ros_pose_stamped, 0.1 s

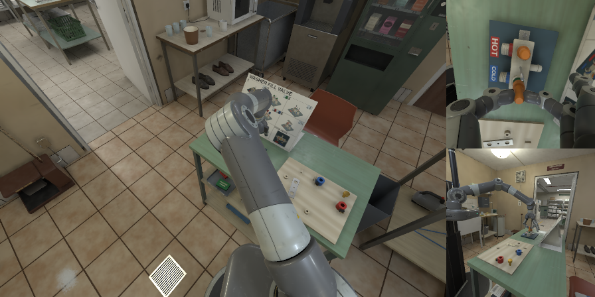R 695 192 101, 4 -1 -100, 93 -36 4, 11, tips 0 -21 158, 30 96 176, 0 14 160, -30 95 176. Base. Camera 13 176 877, 61 16 -78, 25 -97 0
pose: {position: {x: 0.6947, y: 0.1915, z: 0.1014}, orientation: {x: 0.823, y: 0.567, z: 0.013, w: 0.017}}
gripper: {position: 0.0110}
thumb: {thumb_x: 0.0000, thumb_y: -0.0208, thumb_z: 0.1576}
index: {index_x: 0.0303, index_y: 0.0956, index_z: 0.1763}
middle: {middle_x: 0.0000, middle_y: 0.0136, middle_z: 0.1598}
ring: {ring_x: -0.0303, ring_y: 0.0948, ring_z: 0.1761}
base: {forward: 0.0000, left: 0.0000, turn_left: 0.000}

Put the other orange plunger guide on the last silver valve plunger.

pose: {position: {x: 0.6948, y: 0.1917, z: 0.0912}, orientation: {x: 0.823, y: 0.567, z: 0.014, w: 0.017}}
gripper: {position: 0.0000}
thumb: {thumb_x: 0.0000, thumb_y: -0.0162, thumb_z: 0.1558}
index: {index_x: 0.0303, index_y: 0.0952, index_z: 0.1765}
middle: {middle_x: 0.0000, middle_y: 0.0060, middle_z: 0.1565}
ring: {ring_x: -0.0303, ring_y: 0.0944, ring_z: 0.1762}
base: {forward: 0.0001, left: 0.0000, turn_left: 0.000}
